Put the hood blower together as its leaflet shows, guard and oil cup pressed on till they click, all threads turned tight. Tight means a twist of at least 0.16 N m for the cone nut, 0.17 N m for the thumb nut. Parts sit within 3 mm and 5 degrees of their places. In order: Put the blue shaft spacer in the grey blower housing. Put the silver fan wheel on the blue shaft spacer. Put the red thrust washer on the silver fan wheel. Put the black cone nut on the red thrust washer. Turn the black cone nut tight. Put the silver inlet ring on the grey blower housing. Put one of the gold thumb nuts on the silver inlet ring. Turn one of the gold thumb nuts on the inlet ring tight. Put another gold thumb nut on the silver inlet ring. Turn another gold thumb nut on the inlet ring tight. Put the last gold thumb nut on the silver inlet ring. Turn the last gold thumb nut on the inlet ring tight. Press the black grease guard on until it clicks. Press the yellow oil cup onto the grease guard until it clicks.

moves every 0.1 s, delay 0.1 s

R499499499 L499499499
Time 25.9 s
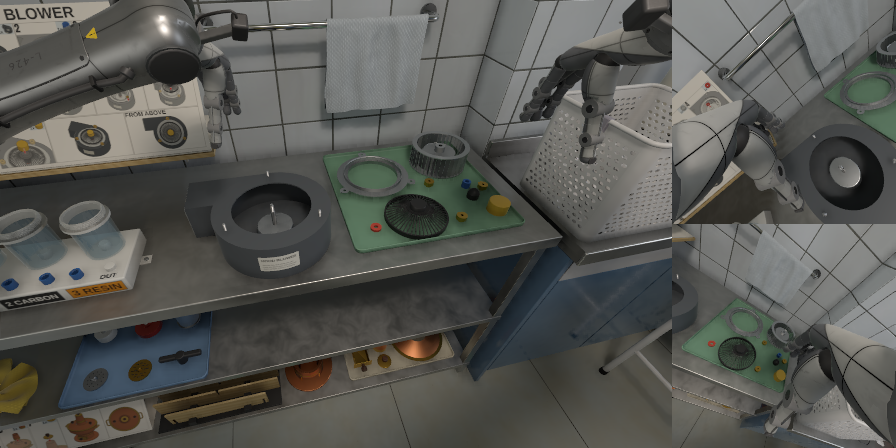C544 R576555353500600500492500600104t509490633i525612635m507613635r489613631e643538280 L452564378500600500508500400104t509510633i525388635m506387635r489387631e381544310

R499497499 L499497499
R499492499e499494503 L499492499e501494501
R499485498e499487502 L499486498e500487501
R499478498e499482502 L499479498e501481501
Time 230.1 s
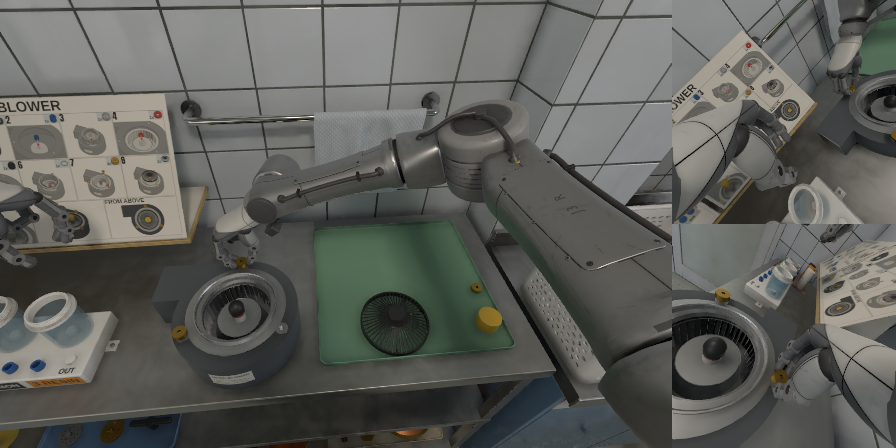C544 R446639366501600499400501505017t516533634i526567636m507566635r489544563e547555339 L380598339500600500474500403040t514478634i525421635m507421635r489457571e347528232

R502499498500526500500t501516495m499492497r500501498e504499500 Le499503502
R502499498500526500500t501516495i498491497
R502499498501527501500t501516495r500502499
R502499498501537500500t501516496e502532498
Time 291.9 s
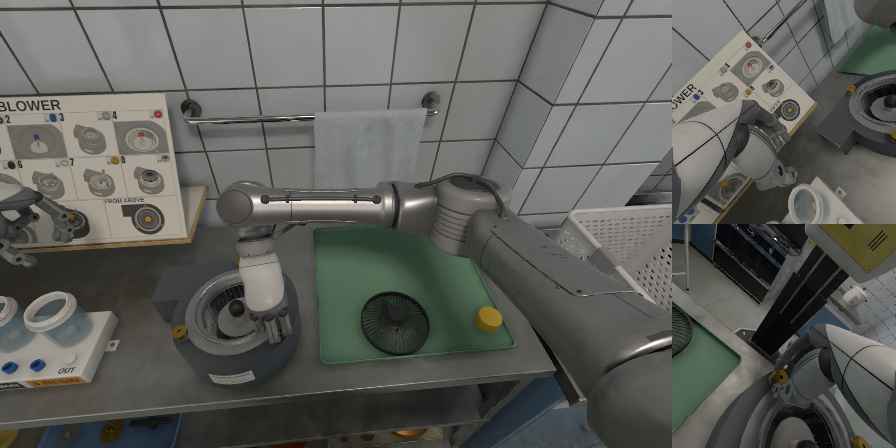C544 R473638327500600499520499402017t516533634i526566636m506566635r489544568e548578335 L380598339500600500474500403040t514478634i525421635m507421635r489457571e347528232

R502499500500554501500t501513497i499492498m500494498r500500497
R501499500500556501500t501515496r500501497
R501499500500556501500t501516495i498491497m500493497r500501497
R502500500500555501500t501516495r500501497
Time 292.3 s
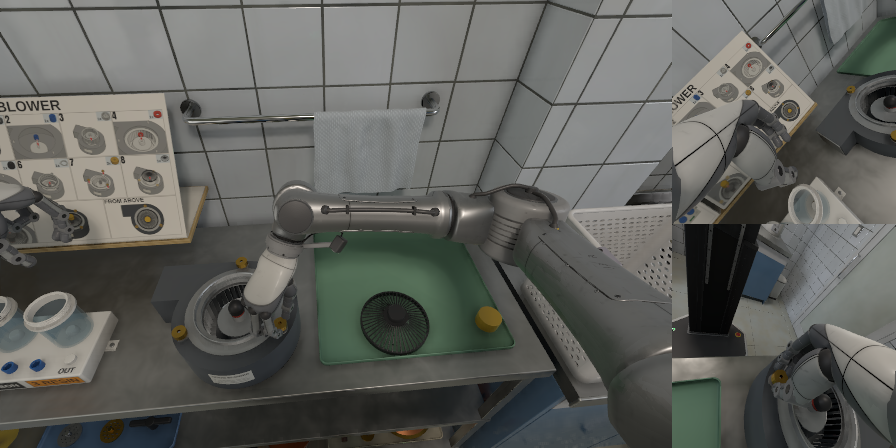C544 R472638327502600500437501422016t516533634i527566636m506566635r489544564e568582334 L380598339500600500474500403040t514478634i525421635m507421635r489457571e346528232

R502500499500555501500t501515495i497490497r500501497
R502499499500555502500t501515495
R501499499501555502500t501515495r500501499
R501499499501555501500t501515495r500501499e498553472
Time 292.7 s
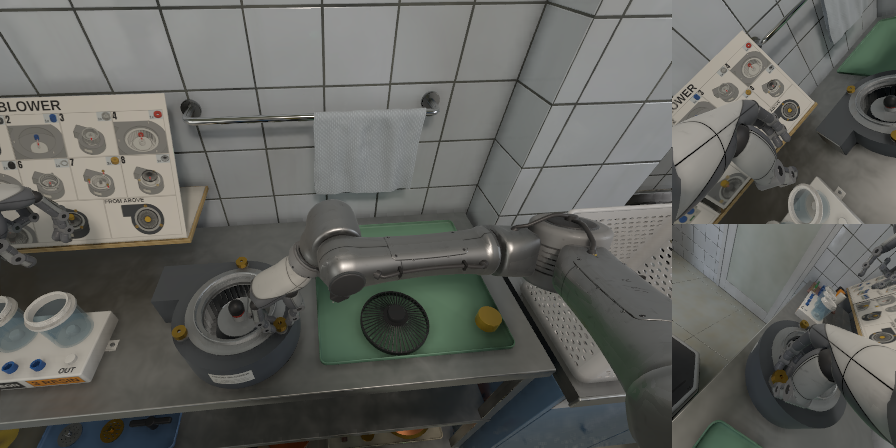C544 R472638327501600499401501484016t516534634i526567636m507566635r489545561e584590327 L380598339500600500474500403040t514478634i525421635m507421635r489457571e346528232

R501499499501555500500t501515495
R501499499501555500500t500515495
R501499499502555500500t500515495
R501499499502543499500t500508498i499495498m500497499
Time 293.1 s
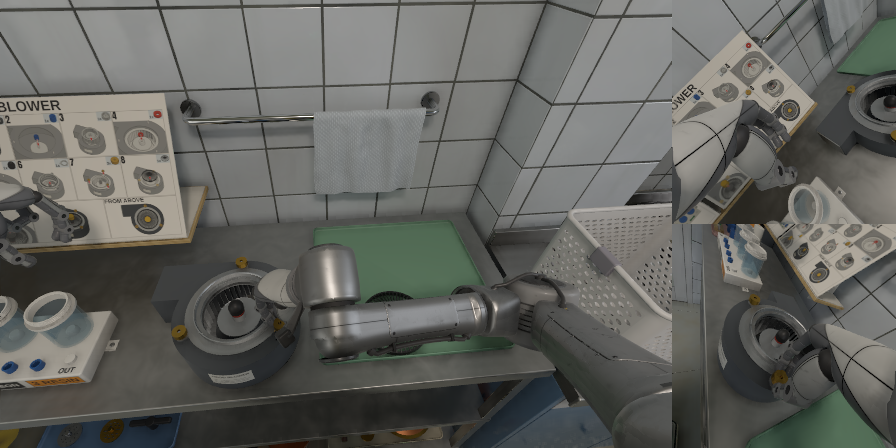C544 R472638327500600498421501561016t516533634i526566636m507565635r489546560e578612316 L380598339500600500474500403040t514478634i525421635m507421635r489457571e346528232

R501499499501520499500t500501500i500501500m500501500
Rt500501500
Rt500500499i500501500m500501500
R501498499501487500500i500501500m500501500
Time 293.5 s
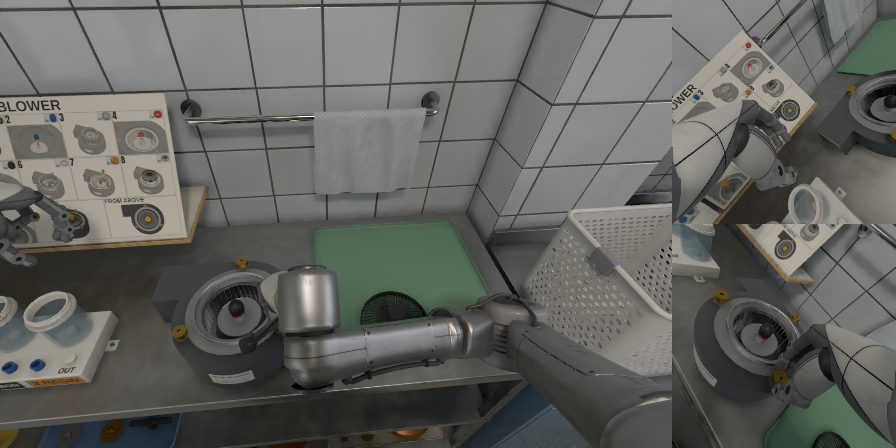C544 R473638327500600499450501587019t515531634i526568636m507567635r489546560e569620311 L380598339500600500474500403040t514478634i525421635m507421635r489457571e347528232

R500498499501465500500t500499500i500501500m500502500
R501498500500450500500t499496500i500505500m500506500r500500501
R502497500499446501500t499495501i500506500m500507500r500498505
R502497500499446501500m500504500r500497507
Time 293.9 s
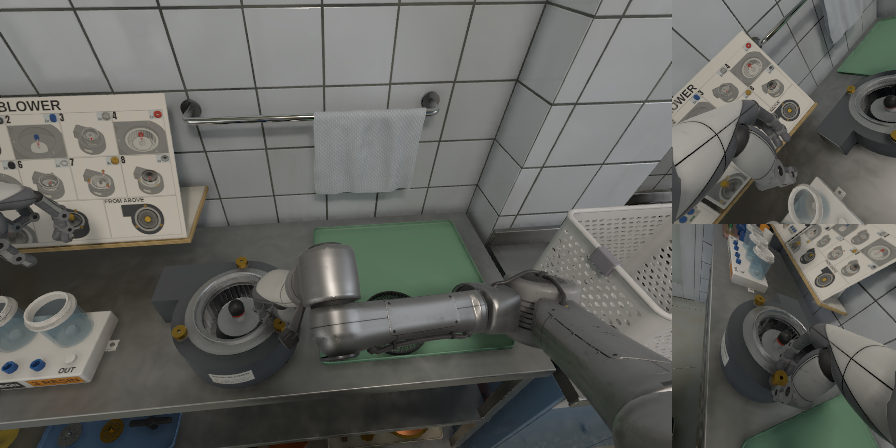C544 R472638327502600500412501547026t515529634i526571636m507571635r489546561e578611317 L380598339500600500474500403040t514478634i525421635m507421635r489457571e346528232

R501497500499446501500t500499500r500497507
R500497499498446501500t500501500i500500499r500499506
R500498500498446501500t500502500m500502501e481454524
R500498500498446501500
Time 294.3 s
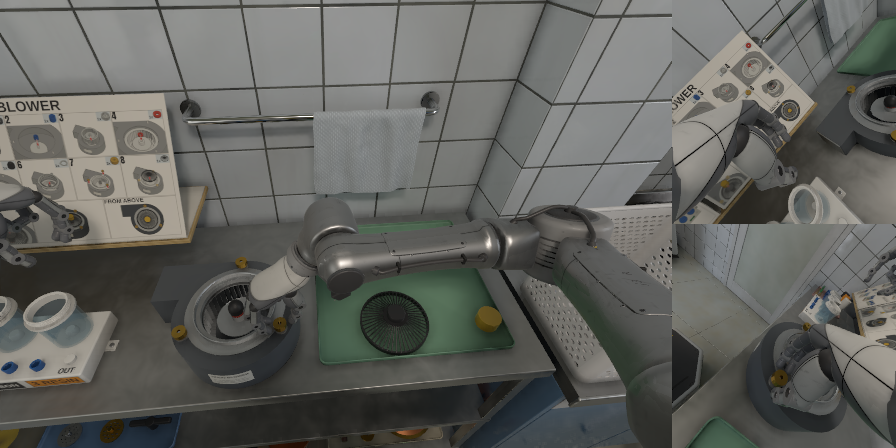C544 R472638327502600501405502468030t515527634i526574635m507573635r489543569e583588329 L380598339500600500474500403040t514478634i525421635m507421635r489457571e346528232

R500497499498446501500r500500501
R500498498499446501500
R501499498499445500500r500500501
R501499498499445499500t501504500i500498501m500496500
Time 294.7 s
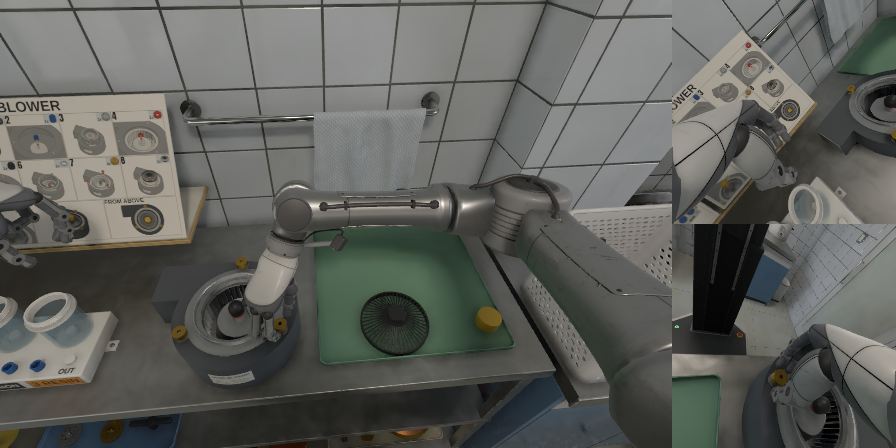C544 R472638327500600501449500414030t515528634i526574635m506574635r489543571e567579335 L380598339500600500474500403040t514478634i525421635m507421635r489457571e346528232

R500499497499445499500t501505500i500496501m500495500
R500499498500457499500t501505500i500495500m500495500
R501499498500478499500t500502500i500493500m500495500
Rt500499500i500494500m500495500
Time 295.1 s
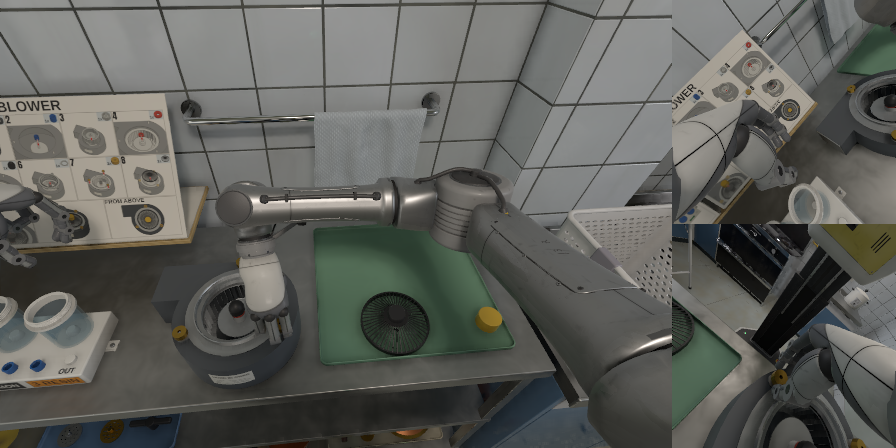C544 R473638327499600499526500403021t515532635i526570636m506569635r489543571e548576336 L380599339500600500474500403040t514478634i525421635m507421635r489457571e347528232

Ri500494500m500495500
Rt501505499i499497499m500499499
Rt501513497i499496498m500497498r500500498
Rt502519495i498493497m500495497r500500497
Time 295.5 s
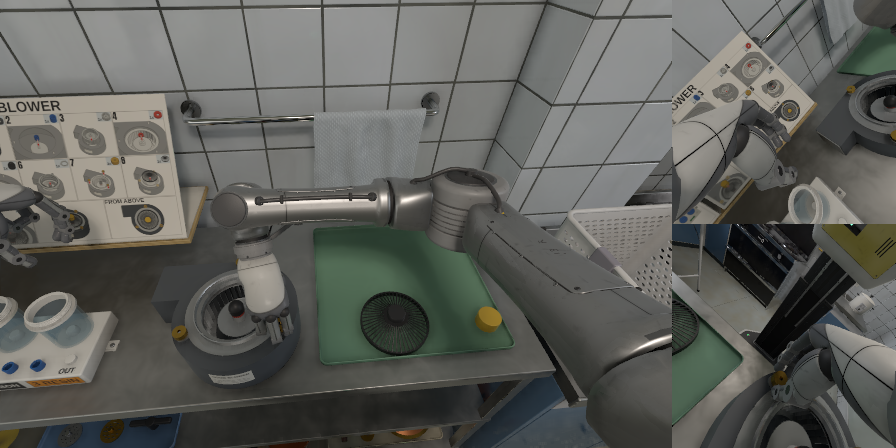C544 R473638327500600499528499404019t515530635i526566636m506566635r489543571e546576336 L380598339500600500474500403040t514478634i525421635m507421635r489457571e347528232

R501499500500512500500t502520494i498491497m500493497r500500497
R501499499500534500500t502518495i498490497m500492497r500500497e528505501
R501499499501550500500t501517495r500500497
R502499499500555501500t501517495r500500497e551507498
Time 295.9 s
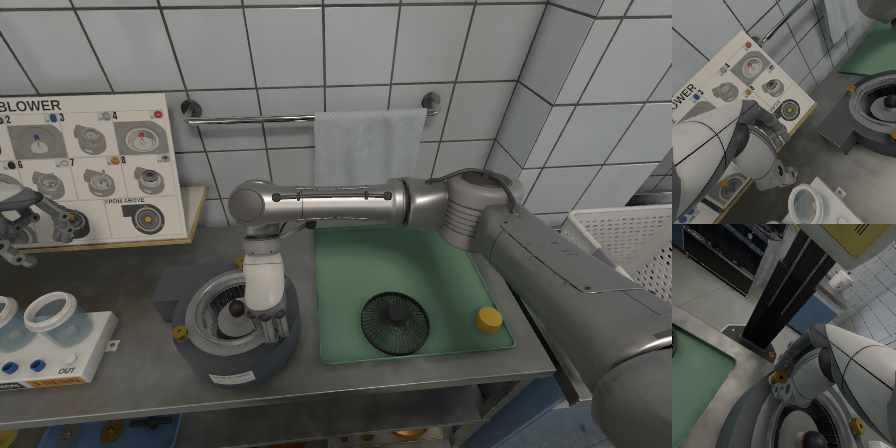C544 R473638327501600500494500400017t516533634i526567636m507566635r489543567e552577336 L380598339500600500474500403040t514478634i525421635m507421635r489457571e347528232

R502499500500555501500t501518495r500500497
R501500500500555501500t501518495r500501497
R502500500500556501500t501517495r500501497
R502500500500555501500t501518495
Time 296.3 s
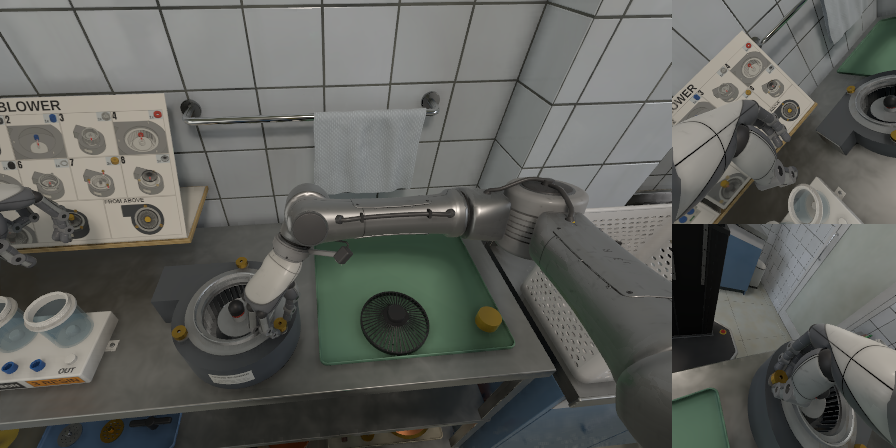C544 R472638327502600500422501437017t516533634i526567636m507566635r489544563e573579334 L380598339500600500474500403040t514478634i525421635m507421635r489457571e347528232

R502500499501555501500t501517495r500501498e529534480
R502500499501555501500t501517495
R502500499501555502500t501517495r500501499
R501500499501555501500t501517495r500502499
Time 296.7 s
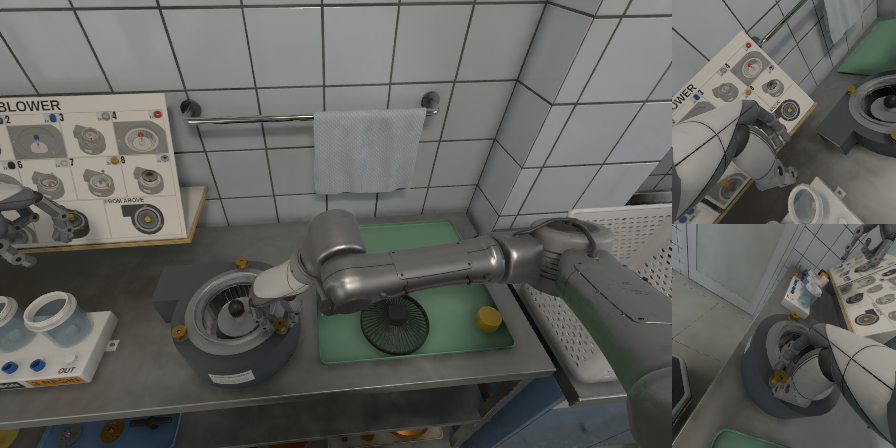C544 R472638327501600499401502515017t516533634i526567636m507566635r489545561e585592326 L380598339500600500474500403040t514478634i525421635m507421635r489457571e346528232

R501500499501555500500t501517495
R501500499501555500500t501517495
R501499499502543499500t500509498i499495499m500496499
R501499499502521499500t500501500i500501500m500500501r500499500
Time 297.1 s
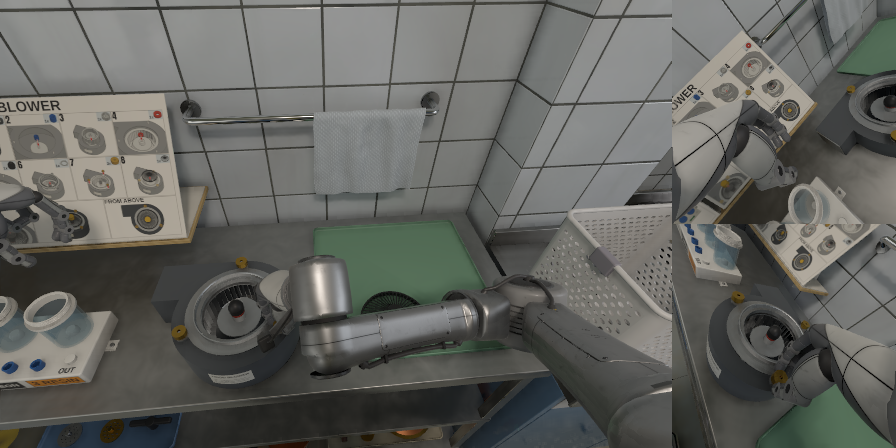C544 R473638327499600498442501581017t516533634i526567636m507566635r489547560e575613316 L380598339500600500474500403040t514478634i525421635m507421635r489457571e346528232

R501499499501505499500t500499500m500501500
Ri500501500
R501499500500486499500i500501500m500501499
R501498500500465500500t500499500i500501500m500501500
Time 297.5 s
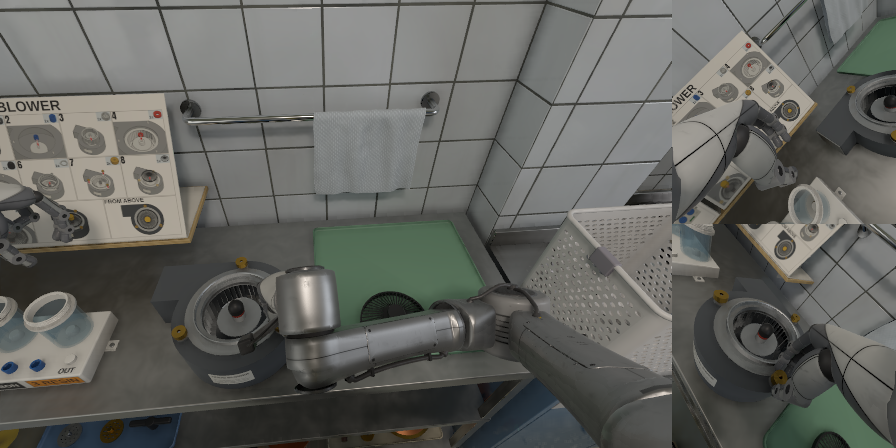C544 R472638327500600499448501585021t515531635i526568636m507568636r489546560e569617314 L380598339500600500474500403040t514478634i525421635m507421635r489457571e346528232

R501498499500451501500t499496500i500506500m500505500r500500501
R502497499500446501500t499494499i500507499m500506500r500498505
R501497499499445501500t500497499i500504499r500497507
R501497500499445501500r500498507
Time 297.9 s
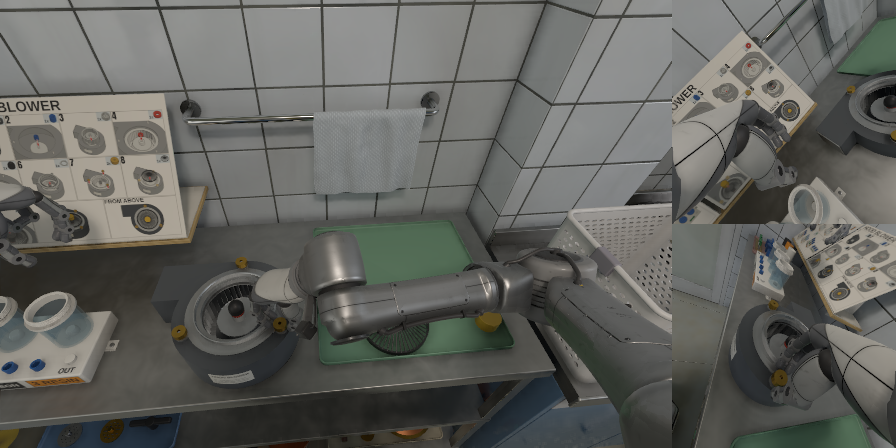C544 R472638327502600500404502529030t515526634i526574635m507572635r489545563e582603321 L380598339500600500474500403040t514478634i525421635m507421635r489457571e346528232

R501498500499446502500t500502500r500500506
R501499500498446501500e479453523
R500498500498446501500m500503501
R499497499498446501500r500500501
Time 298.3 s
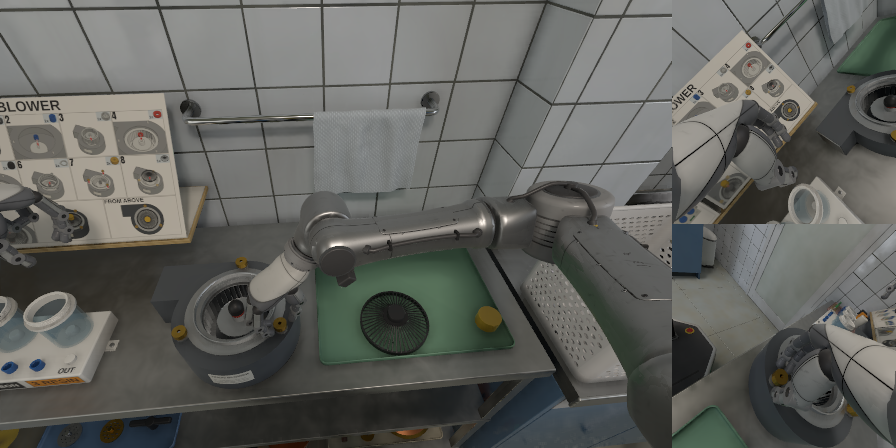C544 R473638327501600501414502450030t515528634i526574635m507573635r489544570e581579332 L380598339500600500474500403040t514478634i525421635m507421635r489457571e346528232

R500497498499445500500m500501500
R500499497499445500500m500499500
R500499498499445500500t500503500i500497500m500496500
R501500498499445499500t501504500i500496500m500495500
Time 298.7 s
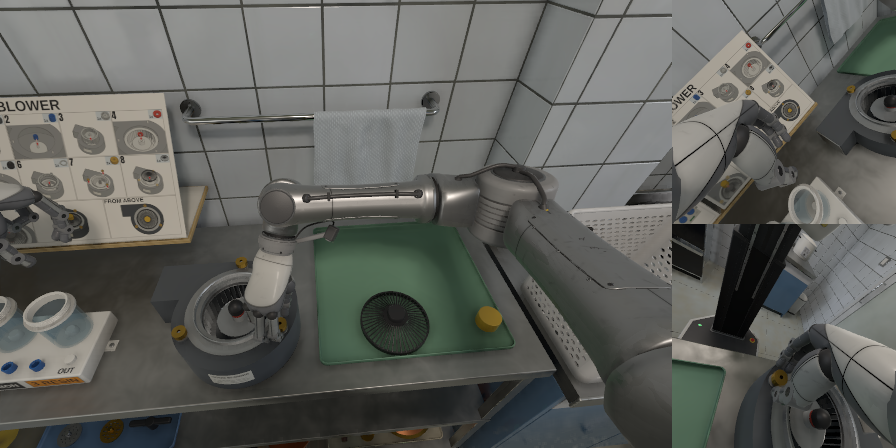C544 R472638327499600500478500402030t515528634i526574635m507574635r489544571e562575336 L380598339500600500474500403040t514478634i525421635m507421635r489457571e347528232

R501500498500457499500t501504500i500496500m500495500e455493499
R500499498500479499500t501504500i500496500m500494500
R501499499500494499500t500499500i500496500m500495500
Rt500498500i500496500m500494500
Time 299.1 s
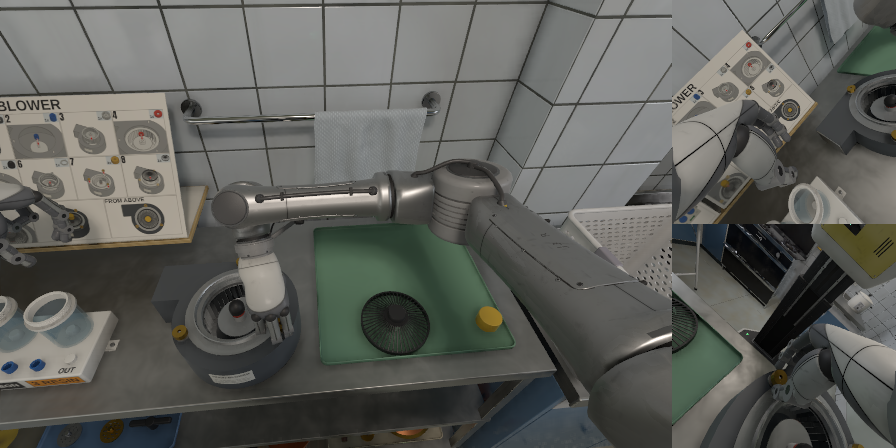C544 R473638327499600499527499404021t515531634i526569635m507567636r489544571e547573336 L380598339500600500474500403040t514478634i525421635m507421635r489457571e347528232

Ri500495500m500499499
Ri499495500m500500499
Rt500505499i499499499m500496498
R501500500501512500500t501512497i499496498m500492497r500500498
